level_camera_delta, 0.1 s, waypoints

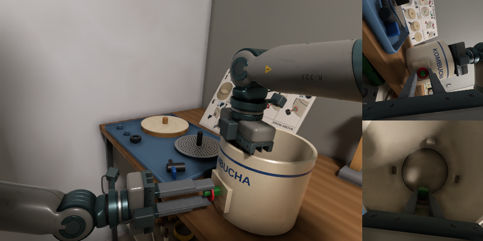R 136 292 389, -1 100 0, 29 0 -96, 29. L 74 301 370, 96 -1 29, 2 -99 -11, 37. Base. Camera 355, 2 35 94, 100 -6 0

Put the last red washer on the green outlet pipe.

R500500500500500500490 L515500505499500502463 B500499500
